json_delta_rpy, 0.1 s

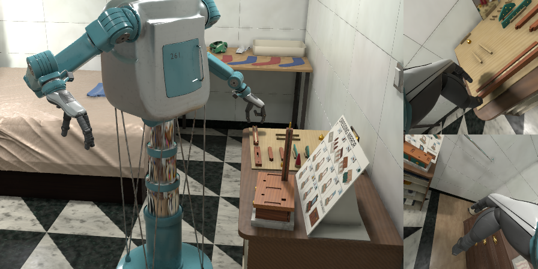R 189 -540 333, -1 1 -100, 100 -1 -1, 96, tips 15 -12 123, 21 106 124, 4 106 125. L 103 549 60, 0 0 -100, -82 -57 0, 29, tips 15 -17 124, 15 -78 126, 7 -43 74. Base. Camera 1206 -1256 832, -58 73 -38, 78 63 1

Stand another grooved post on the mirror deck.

{"left": {"position": {"x": -0.2, "y": 0.0, "z": -8.1}, "grip": 0.27, "thumb": {"thumb_x": -0.1, "thumb_y": -3.2, "thumb_z": 0.0}, "index": {"index_x": 0.0, "index_y": 3.1, "index_z": 0.0}}}
